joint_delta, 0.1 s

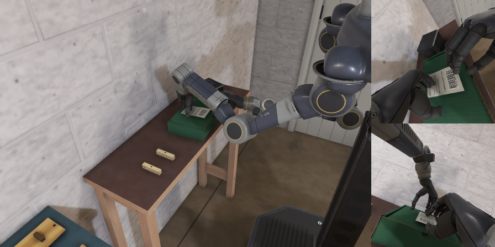R joints 39 -22 -51 102 18 1 -20, 499 -37 93, 75 28 -59, 64 -10 76, 26, tips 15 26 124, 21 67 125, 3 67 125, -13 68 121, -27 69 110. L joints -5 54 -21 54 38 -84 -49, 597 -2 79, 1 13 -99, -30 94 12, 55, tips 15 -11 125, 21 -81 125, 4 -82 125, -12 -83 122, -28 -85 109. Torso joints 620. Base. Camera 148 944 767, 36 -73 -58, -91 -42 -4

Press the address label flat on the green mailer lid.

R499500502503500496500501t500500499i500500500m500500500r500500500l500500500 L499500497496495501503503t500499500i499493501m500500501r500501500l500500500 B500500500
